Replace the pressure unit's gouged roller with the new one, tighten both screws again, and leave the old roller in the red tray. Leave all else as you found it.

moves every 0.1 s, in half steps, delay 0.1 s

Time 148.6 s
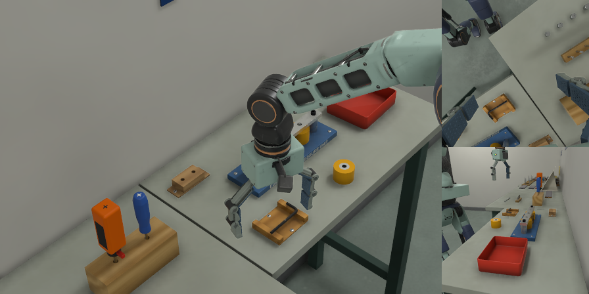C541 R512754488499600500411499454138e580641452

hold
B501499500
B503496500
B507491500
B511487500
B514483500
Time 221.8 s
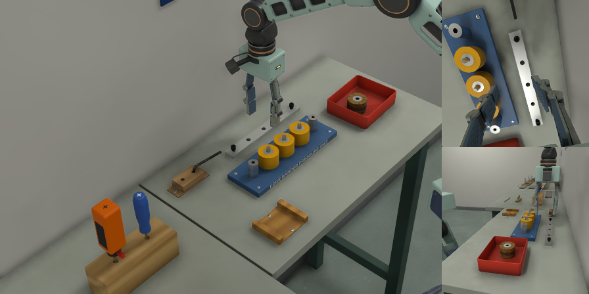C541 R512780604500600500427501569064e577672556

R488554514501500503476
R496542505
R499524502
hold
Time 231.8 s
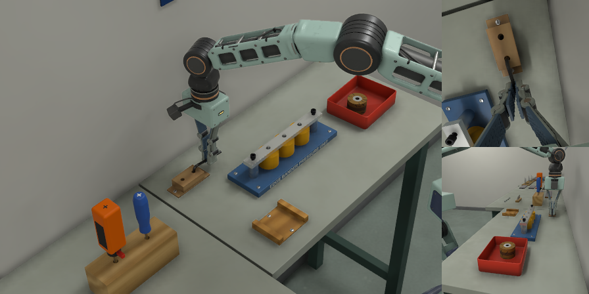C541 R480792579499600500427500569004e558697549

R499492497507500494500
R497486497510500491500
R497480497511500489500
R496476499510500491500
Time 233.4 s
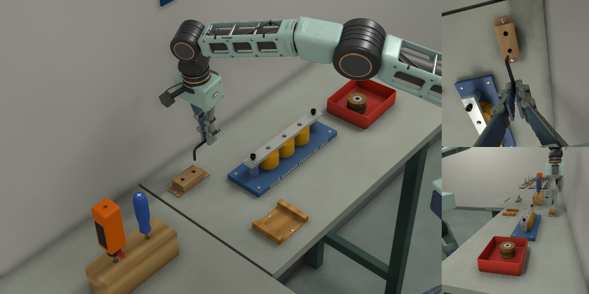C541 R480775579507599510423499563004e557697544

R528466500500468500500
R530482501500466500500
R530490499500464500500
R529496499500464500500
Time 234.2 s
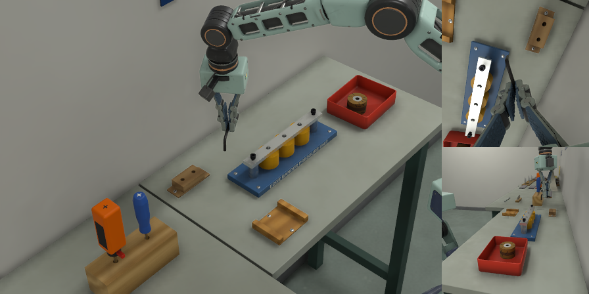C541 R493767579501599514401499516004e570673541

R530494501498464499500
R528496500498464499500
R528496500500464500500
R525502503500470500500
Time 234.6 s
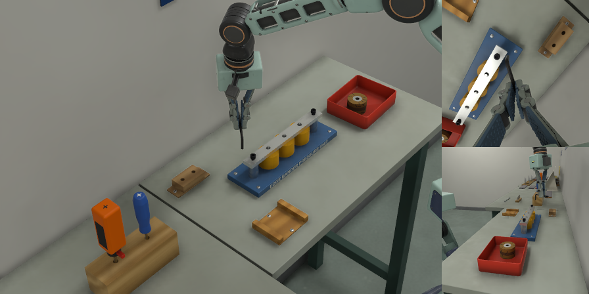C541 R499766579497599513401499488004e577665542

R517510507500476500500
R507514509499482497500
R501510507500490500500
R499506502500496500500
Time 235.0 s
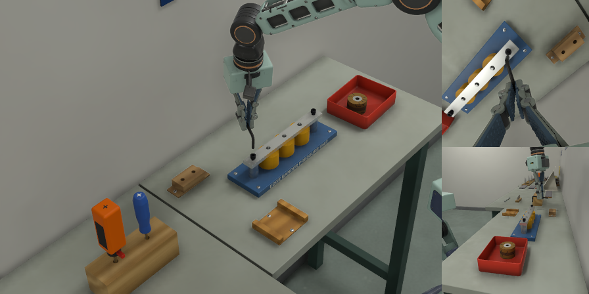C541 R502768581496599513404499472004e580662544

R500502500
hold
hold
R499502497
R498504495501500498500
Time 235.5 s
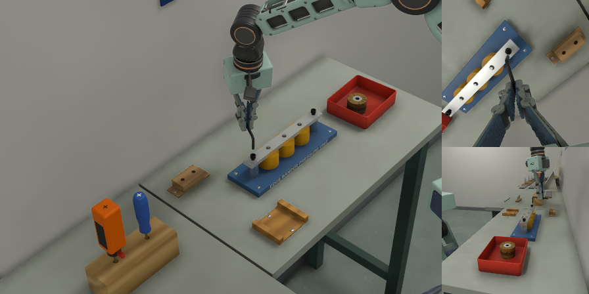C541 R502769581495599513404499471004e580663544

R499506493
R499508493499498497500
R499510493499498497500
R497512497
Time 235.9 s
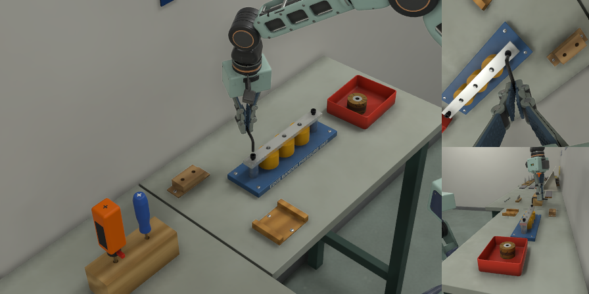C541 R502770579497599513405501470004e579664544

R498510499
R500508500
R500506500
R500506500
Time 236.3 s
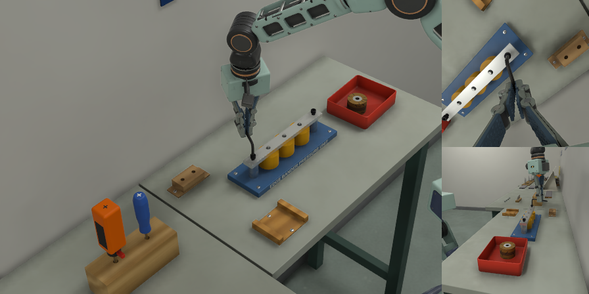C541 R502772579497599513405501470004e578665544

hold
hold
R501502498
R501500498
R501498498
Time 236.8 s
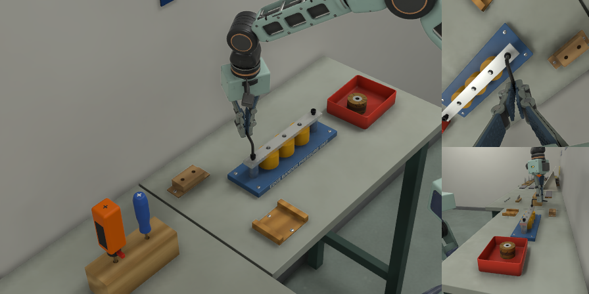C541 R502772579497599512405501470004e578665544

hold
R501502498
hold
R500504500
R500506500
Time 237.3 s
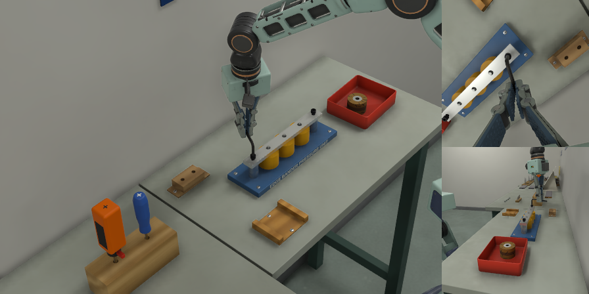C541 R502772579497599513405501470004e578664544

hold
hold
hold
R502500501500506500500
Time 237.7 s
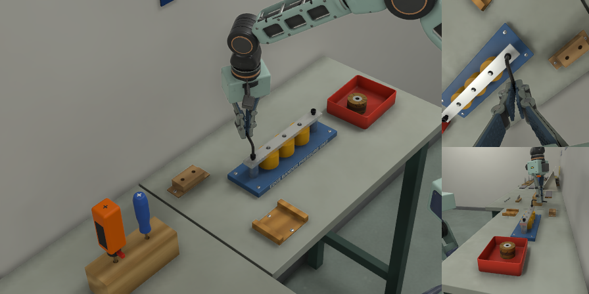C541 R502773579497599513405501470004e578665544

R504500501500512500500
R507502503500518500500
R510502502500526500500
R512502503500530500500
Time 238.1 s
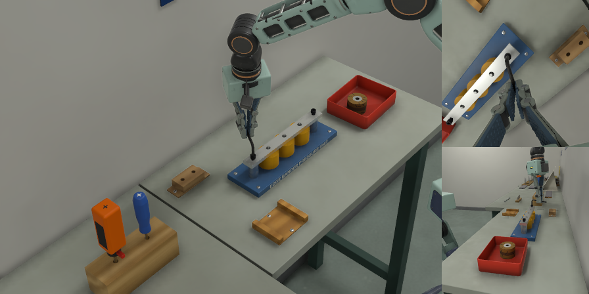C541 R503773579498599513403501478004e578665543

R513500501500530500500
R508500501500522500500
R504500500500514500500
R502500501
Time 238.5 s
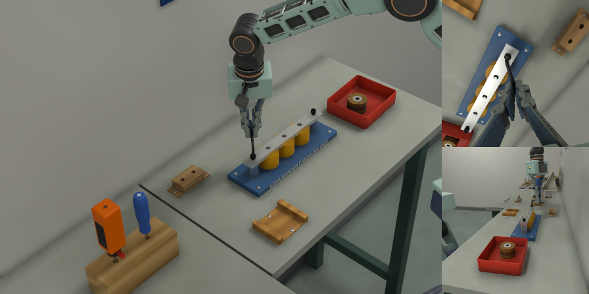C541 R505773580501599513400501498004e578665542

hold
hold
R500500500500502500510
R500500500500502500508
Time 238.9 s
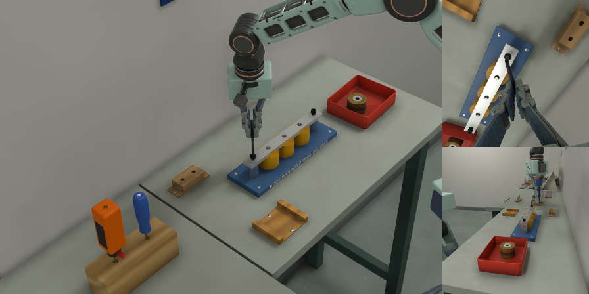C541 R506773580501599513400501501004e577665542

hold
hold
R500498500
R500492500
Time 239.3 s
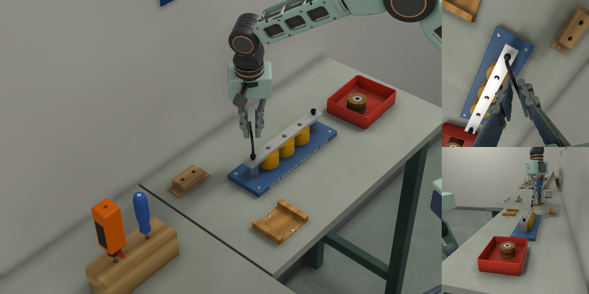C541 R506773580502599513400501501014e577665541

R499486497500498500500
R498478499498494499500
R491478501496488500500
R481482503494484500500
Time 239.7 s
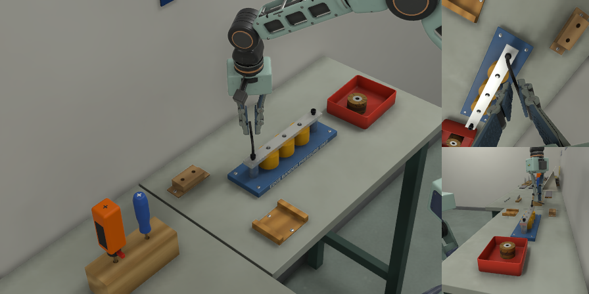C541 R505769579501599512400501498014e578664542

R472492500492480499493
R468506500491478501500
R473518502491478501500
R483524504493480501500
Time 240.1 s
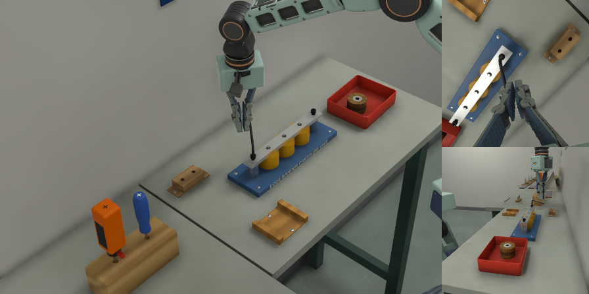C541 R499769580500600506401501483004e576667546

R491526501493480501500
R497522501493480501500
R499514502494484500500
hold
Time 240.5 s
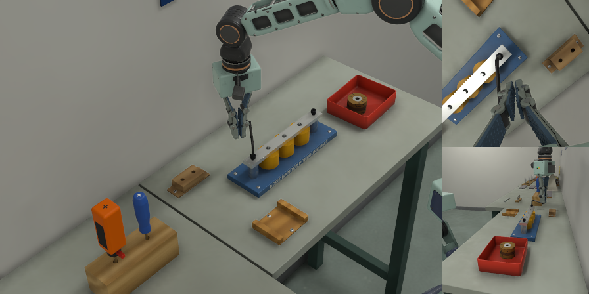C541 R498774580499600500406499467004e574672551

hold
hold
hold
R522506489
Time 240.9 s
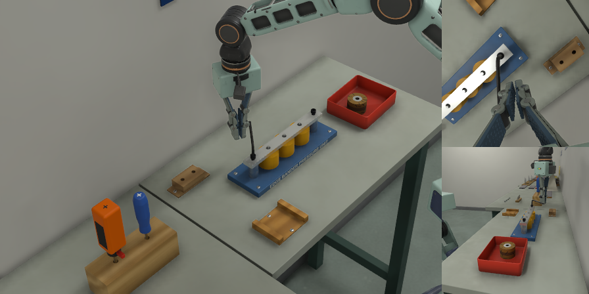C541 R498774580500600500406500467004e574672551

R545512479
R568506476
R581502470
R566500447
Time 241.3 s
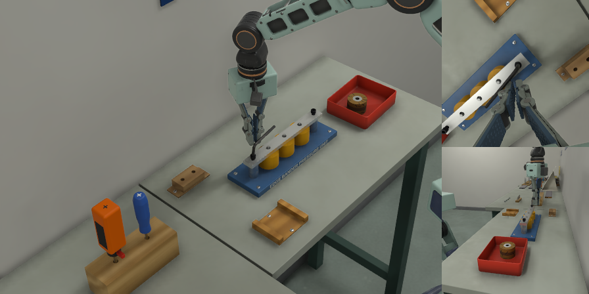C541 R509776576499600500406499467004e579665549

R534500421
R487500413
R450500426
R422500464
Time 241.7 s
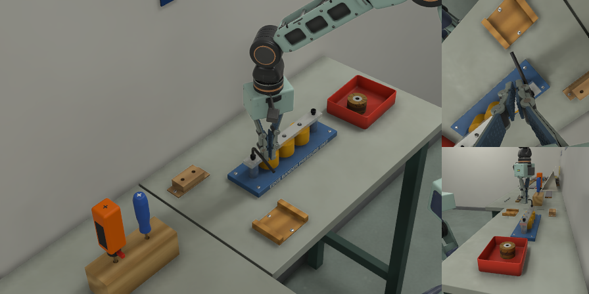C541 R513776560499600500406499467004e585658542

R412502504
R429502547
R459502576
R501498589
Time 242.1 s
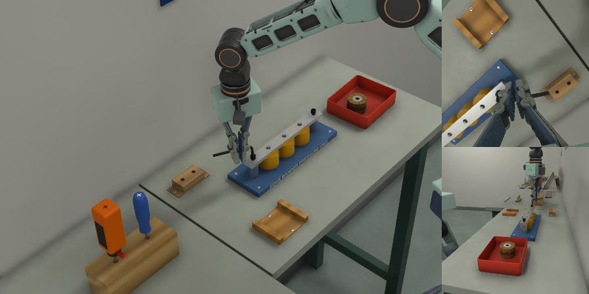C541 R497776563500600500406500467004e574668542

R542500577
R573498544
R588498507
R576498461
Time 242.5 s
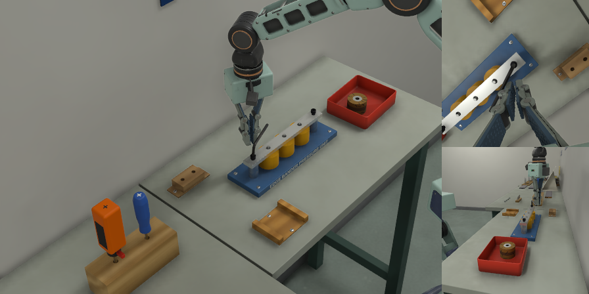C541 R507776577499600500406499467004e578667549

R551500428
R507500412
R468500418
R432500449
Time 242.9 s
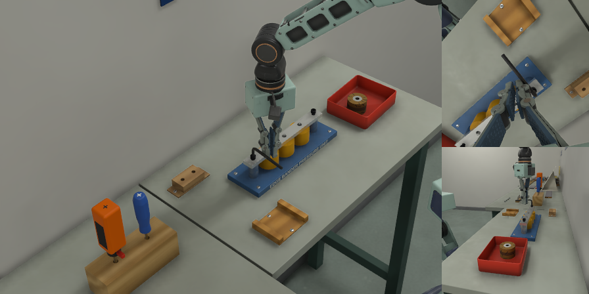C541 R514776562499600500406499467004e586658543

R413502485
R419502530
R442502563
R483500586
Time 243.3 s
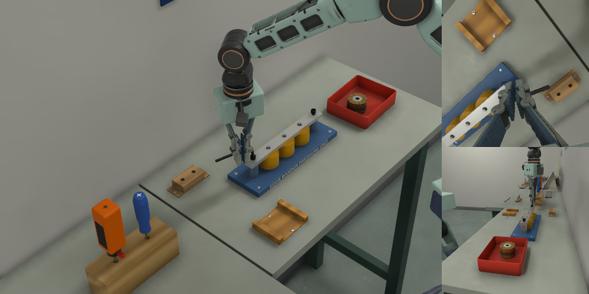C541 R497776562500600500406500467004e575667542

R523500587
R562498559
R583498525
R582498479
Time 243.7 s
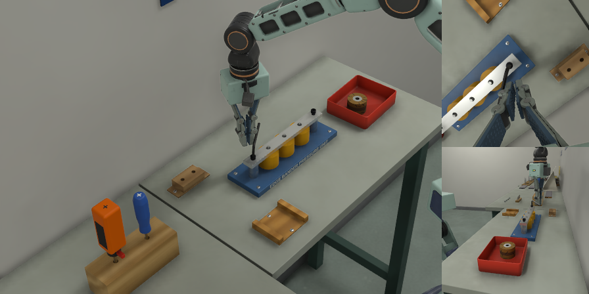C541 R505776577500600500406499467004e577668549

R564500442
R526500418
R487500415
R447500434
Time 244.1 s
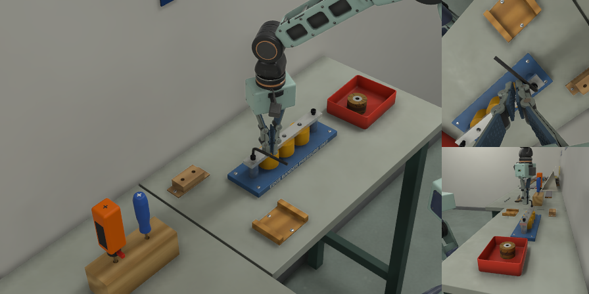C541 R514776562499600500406499467004e585658542

R420500464
R415502509
R426502550
R466502579499500502500
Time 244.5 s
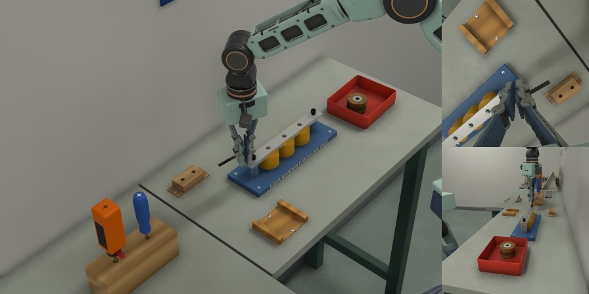C541 R499776560500600500406500467004e577665541

R506500588
R546498572
R576498546
R586498500
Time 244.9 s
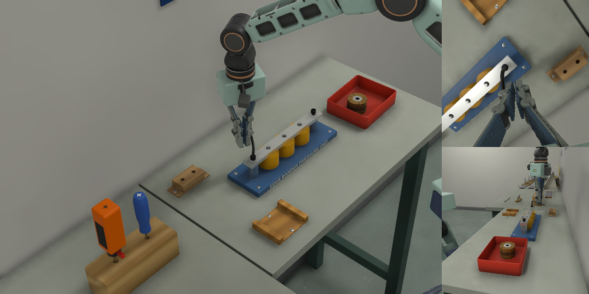C541 R502776576499600500406499467004e576669549

R575498459
R542500426
R507500412
R462500422
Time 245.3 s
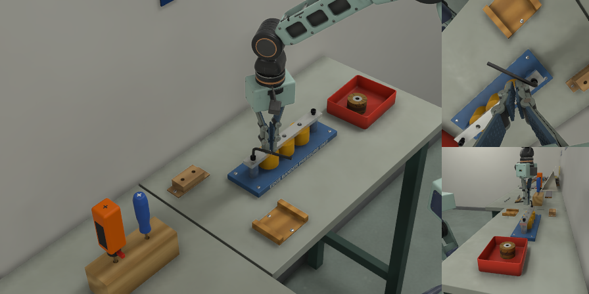C541 R515776566499600500406499467004e586658545

R429500446
R416502490
R418502532
R444502559
